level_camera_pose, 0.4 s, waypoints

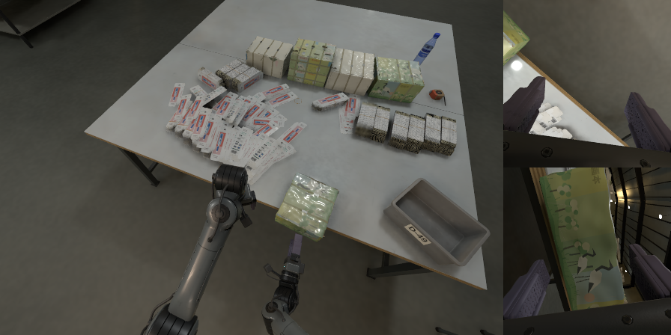R 178 870 171, 28 -1 96, 0 -100 -1, 94. L -49 661 232, 0 100 0, -97 0 -23, 94. Base. Camera 913, 0 86 51, 100 0 0
R545718293528499596500400499094 L488665308500600500403500477094 B500500500

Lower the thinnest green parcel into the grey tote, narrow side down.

R551718316528501596500400501094
